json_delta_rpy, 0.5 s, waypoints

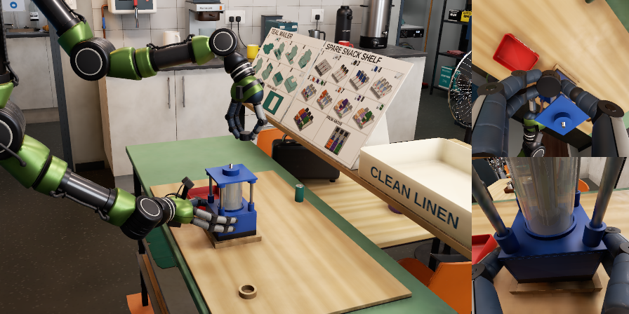R 527 -158 72, 96 1 -28, 1 -100 -1, 93, tips 0 -54 145, 12 56 147, -12 56 147. L 630 -53 241, -1 0 -100, 57 -82 0, 22, tips 0 19 144, 12 -19 146, -12 -19 146. Base. Camera 166 -1206 644, 33 87 -35, 94 -35 1

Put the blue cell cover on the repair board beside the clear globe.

{"right": {"position": {"x": -0.1, "y": -1.1, "z": 0.0}, "rotation": {"roll": 0.2, "pitch": 0.0, "yaw": 0.1}, "grip": 0.62, "thumb": {"thumb_x": 0.0, "thumb_y": 45.5, "thumb_z": -8.8}, "index": {"index_x": 0.0, "index_y": -39.1, "index_z": -3.9}, "middle": {"middle_x": 0.0, "middle_y": -39.1, "middle_z": -3.9}}, "left": {"position": {"x": 32.5, "y": 41.3, "z": -2.0}, "rotation": {"roll": 0.1, "pitch": -0.2, "yaw": -14.9}, "grip": 0.05, "thumb": {"thumb_x": 0.0, "thumb_y": -9.1, "thumb_z": -3.0}, "index": {"index_x": 0.0, "index_y": 8.3, "index_z": -2.9}, "middle": {"middle_x": 0.0, "middle_y": 9.3, "middle_z": -3.1}}, "base": {"forward": 0.0, "left": 0.4, "turn_left": 0.0}}
